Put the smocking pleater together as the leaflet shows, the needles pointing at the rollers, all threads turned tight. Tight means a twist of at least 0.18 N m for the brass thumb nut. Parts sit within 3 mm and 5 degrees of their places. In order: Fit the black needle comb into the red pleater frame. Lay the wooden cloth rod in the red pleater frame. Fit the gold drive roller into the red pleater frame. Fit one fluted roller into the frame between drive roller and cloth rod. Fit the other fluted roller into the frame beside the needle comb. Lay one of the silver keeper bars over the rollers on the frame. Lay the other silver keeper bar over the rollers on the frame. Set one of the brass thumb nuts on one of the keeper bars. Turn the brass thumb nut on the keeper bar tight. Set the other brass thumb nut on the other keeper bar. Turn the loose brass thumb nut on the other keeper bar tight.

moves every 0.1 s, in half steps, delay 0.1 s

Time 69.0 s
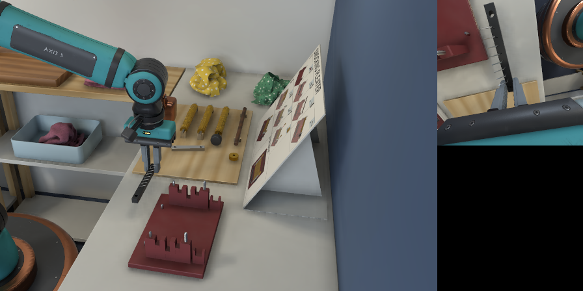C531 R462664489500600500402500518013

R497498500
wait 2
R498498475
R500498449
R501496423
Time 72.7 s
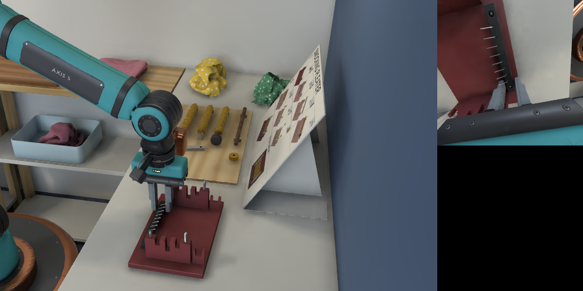C531 R470670459500600500401500517023

R499498501
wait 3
R497466500
R497432500
R500394503500500497500
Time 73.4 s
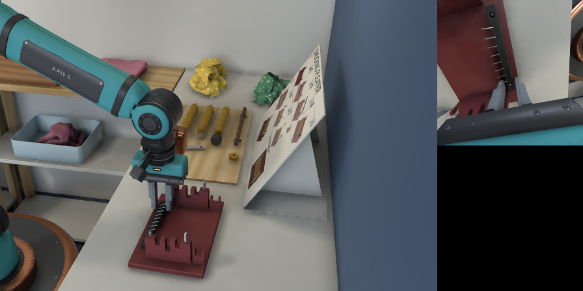C531 R470667459500600500401500517022

R505382510500500494497
R519390536500500484500
R534414565501500472500
R548450591502500462500
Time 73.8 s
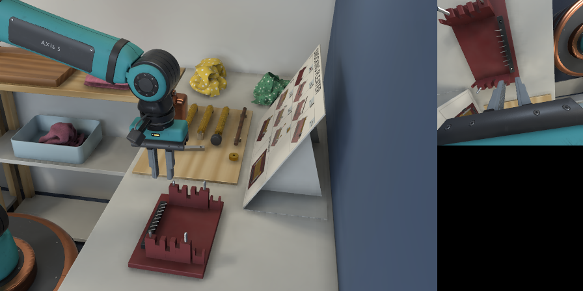C531 R473647463506600500402506517022

R553478603502500456500
R556496611502498456500
R560502617502498459500
R559504621501498466500
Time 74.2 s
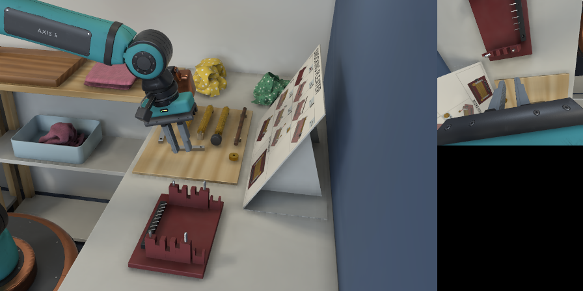C531 R483643481531595500406530517019

R559508621500498473500
R556510621500498482500
R553514621498498490500
R550518622499500499500
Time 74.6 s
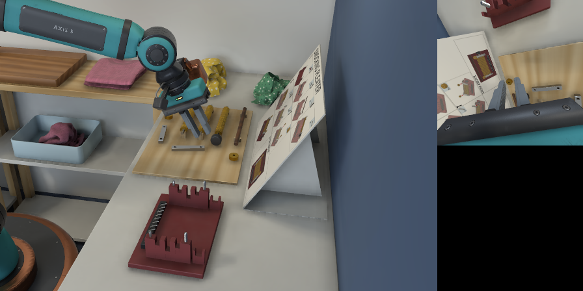C531 R494644503544590499412544516019

R550518622498500506500
R549520620498500509500
R549520620498498509500
R547520619498498509500
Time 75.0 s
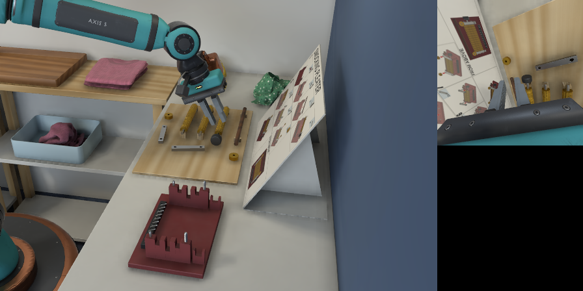C531 R503648525541591497410541515019

R548522615498500509500
R543528602498500509500
R533536583498500506500
R519540551499498504500
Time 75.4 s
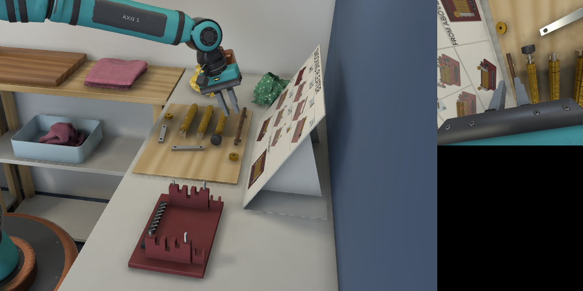C531 R512653545536593495408536515019

R507540525
R501528508
R499514501
hold
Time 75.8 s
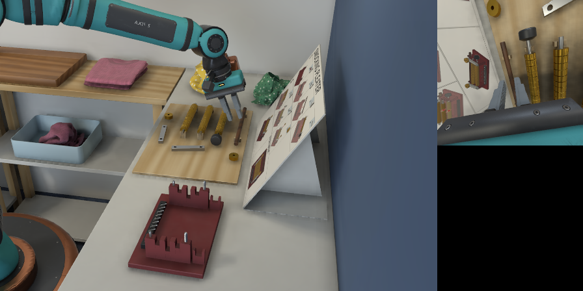C531 R514660550534594495407535514019

R499498499
hold
hold
R503512497
R508528497500502500500
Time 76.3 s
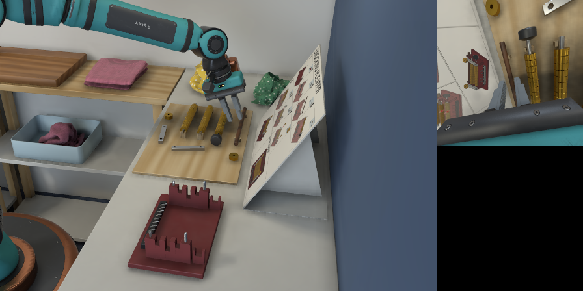C531 R514660550535594495407535514019

R511536496
R511532496
R508526497
R507524498
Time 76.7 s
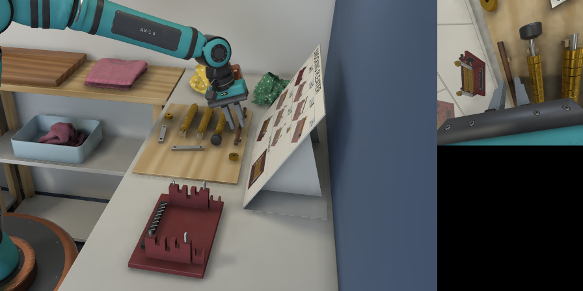C531 R516667549534594494407535515019

hold
R500504497
hold
hold
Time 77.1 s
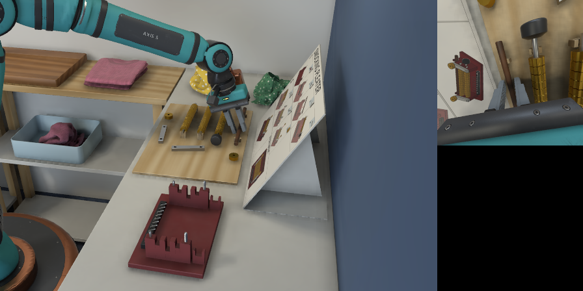C531 R517669549534594494407535515019

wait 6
R499496499501500499481
hold
hold
hold
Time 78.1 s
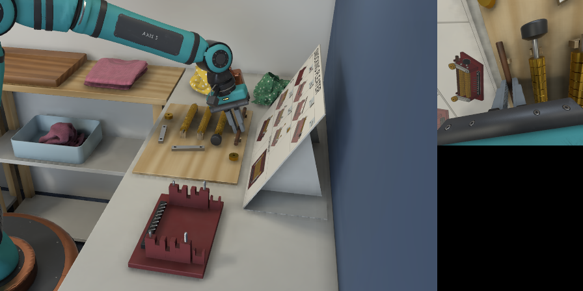C531 R517669549535594495408535515010

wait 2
R497464497
R497432492
R491404468
R486406440
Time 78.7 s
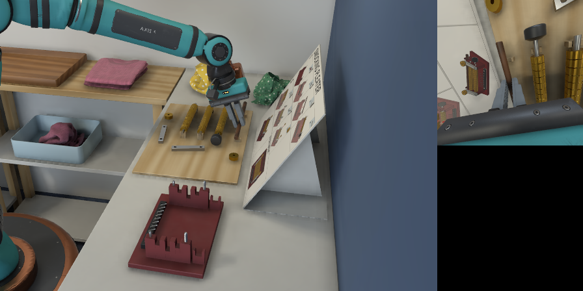C531 R517662548535594495408535515010

R481428406499500499500
R477456384498500496500
R477478373498502496500
R475486368
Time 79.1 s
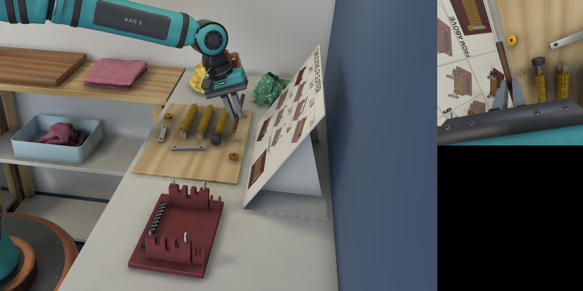C531 R514651531536593495408537514010

R475486368499502499500
R473486367498502496500
R473486367
R473486367
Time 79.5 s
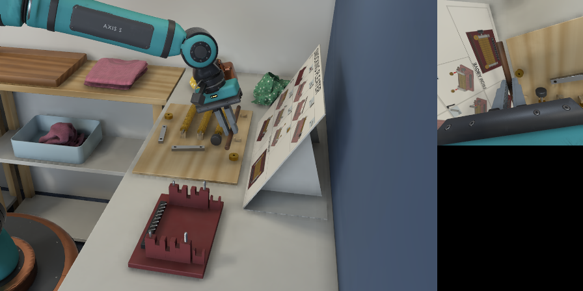C531 R509649507538592495409538515010

R475486368497500497500
R475486368
R475486368498502496500
R475486368
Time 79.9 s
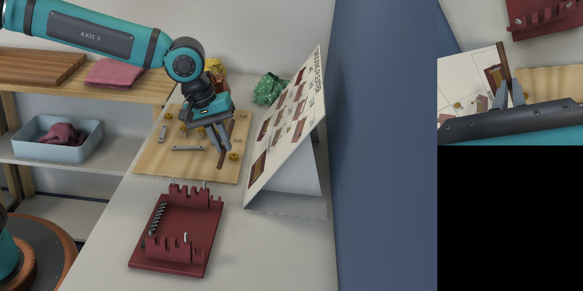C531 R504646481540592494410540515010

R475486368498502496500
R475486368
R475486368497502497500
R475490368
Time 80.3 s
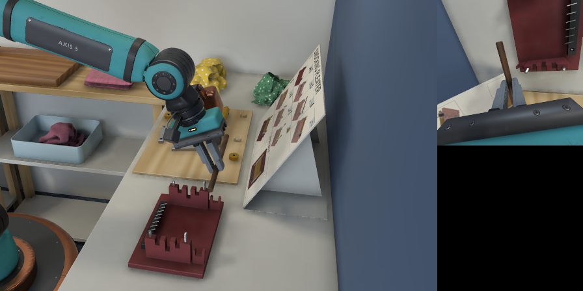C531 R500644460541591494410542515010

R477502373497502497500
R479520382
R485548412
R490570445499500499500
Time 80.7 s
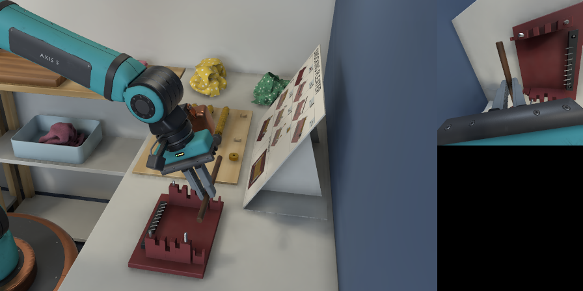C531 R496646437543590493411543516010

R494570476
R497554495
R497532500
R499516501
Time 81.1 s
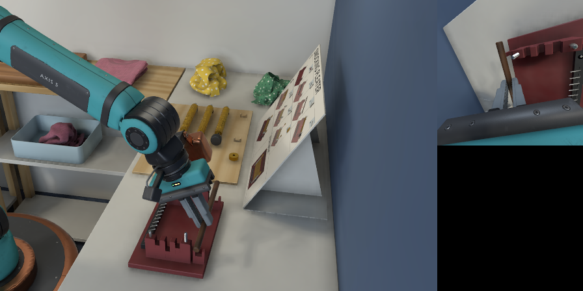C531 R495658432543590492411544515010

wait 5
R499498501
hold
hold
R499502501501502499500
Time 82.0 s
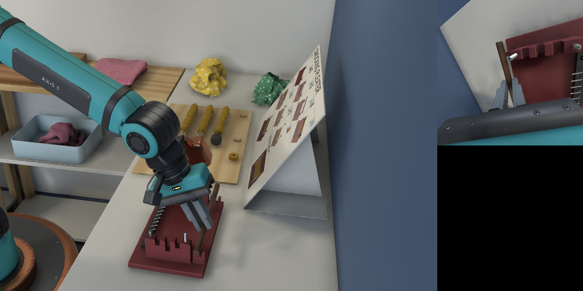C531 R496659433543590492411544515010

R499506501
R497512500
R497516500
R497520500
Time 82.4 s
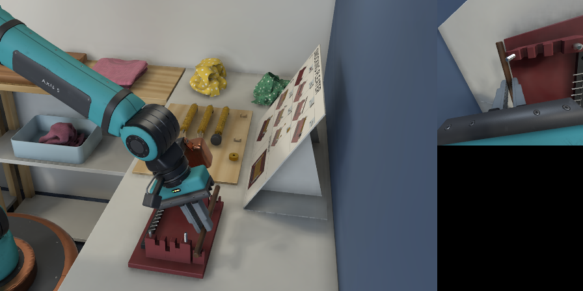C531 R495661433543590492412544516010

R499518501
R499512501
hold
hold
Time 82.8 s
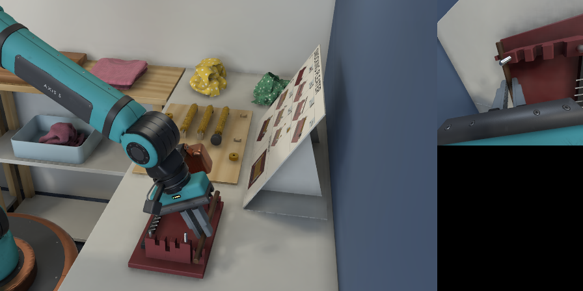C531 R496664433543590492412544516010

hold
R497498500500500500510
R497498500500500500507
hold
R500496500
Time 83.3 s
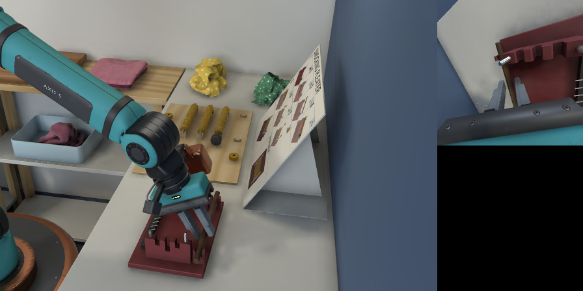C531 R495664433543590492412544516020

hold
hold
R499498501
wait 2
R492472501
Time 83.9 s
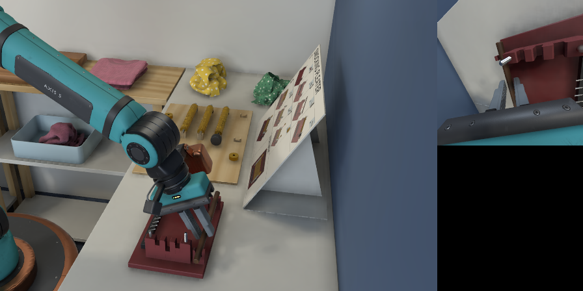C531 R496664433543590492412544516017

R486444504
R486408509
R493396520500500500514
R500410551
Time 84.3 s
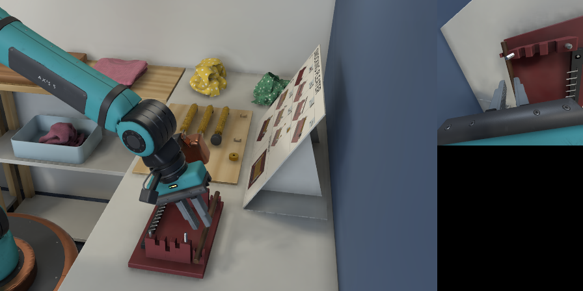C531 R494656433543590492412544516017

R504440586500500503500
R506474614
R505494624502498504500
R505504627
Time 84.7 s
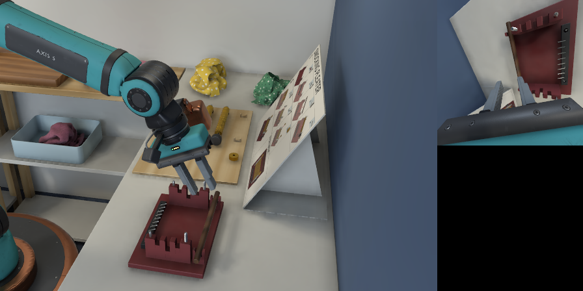C531 R495644446542590492411543516031

R505508627502498504500
R507510629
R507510629
R504510629501498501500
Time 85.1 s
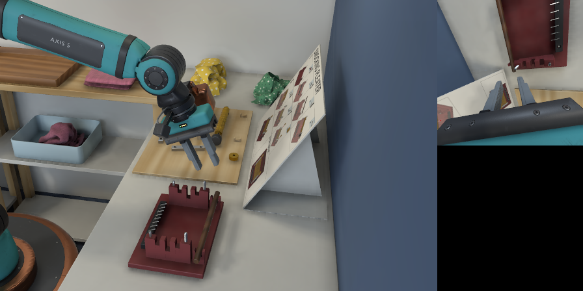C531 R496645469540591493410541516031

R504508629502498504500
R505508627
R507510629
R505510627503498503500
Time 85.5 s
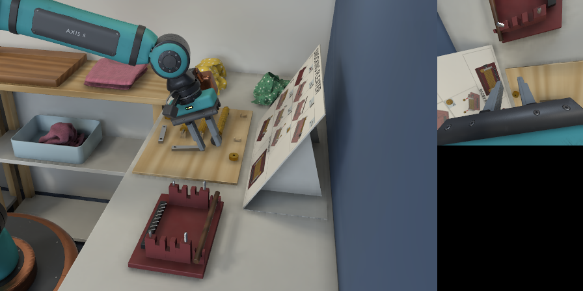C531 R497647493538592493409539516031

R505508627
R505508627502498504500
R505510627
R505510627502498504500
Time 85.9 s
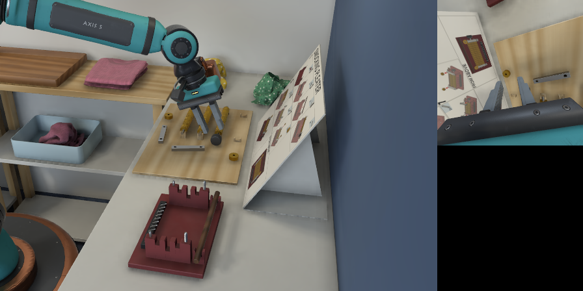C531 R499649516537593493409538515031

R505508627
R505510627503498503500
R505510624503498503500
R503516612
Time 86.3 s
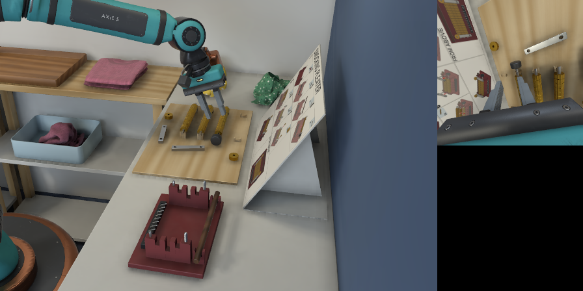C531 R500651539535593494408536515031

R503520593
R501528562501500501500
R501530533
R499524513501500501500
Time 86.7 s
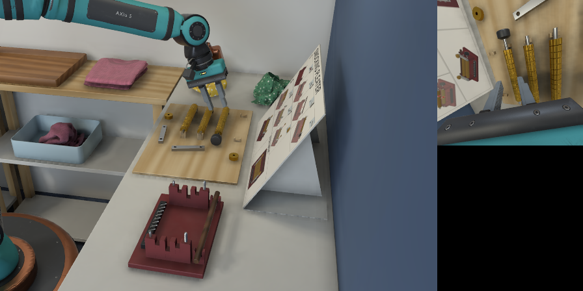C531 R501655557534594494407535515031

R499512504
hold
hold
R497498497
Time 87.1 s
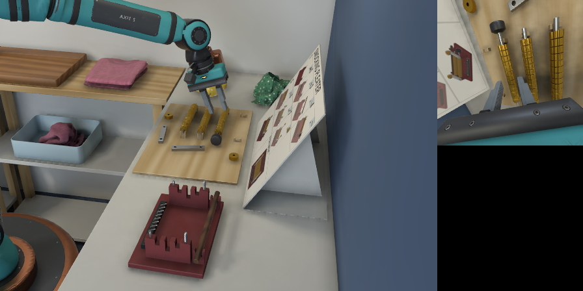C531 R501658559533594495407534515031

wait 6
R497496497
hold
hold
hold
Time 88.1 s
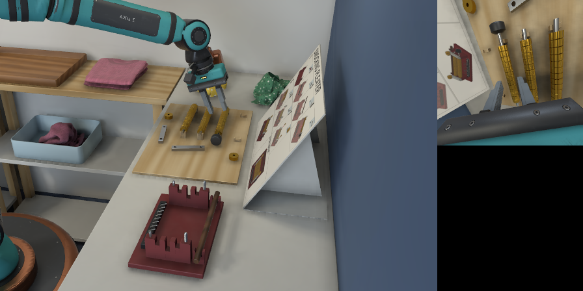C531 R501658558533594495407534515031

R504512498
R508528497500498500500
R511538496
R510534495
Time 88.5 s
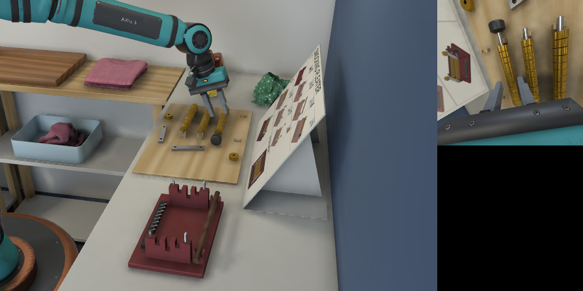C531 R503661558533594495407534514031

R508528497
R508522497
R504514498
hold
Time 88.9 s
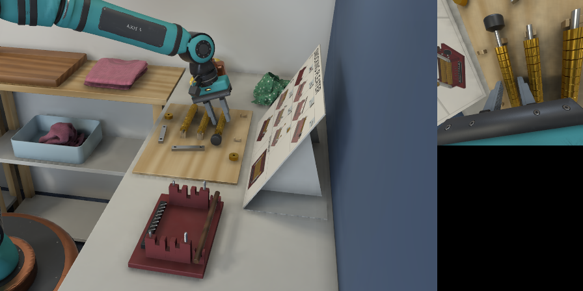C531 R505667558533594495407534514031

hold
hold
R497496500500500500469
hold
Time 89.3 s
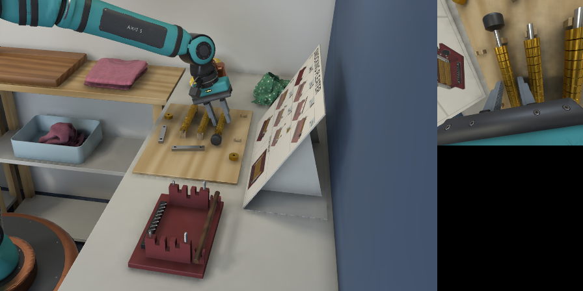C531 R505668558533594495407534514031

hold
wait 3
R499468499
R498436496
R493402481
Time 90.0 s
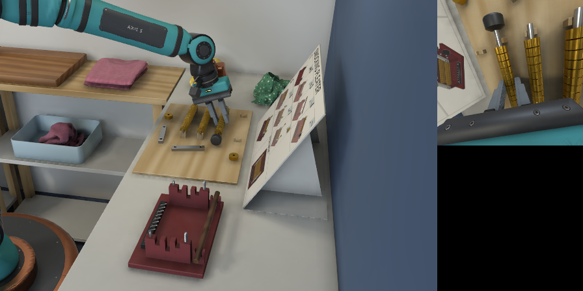C531 R505667558533594495407533514020

R488394460
R484412427500500497500
R480440402498502496500
R477466384
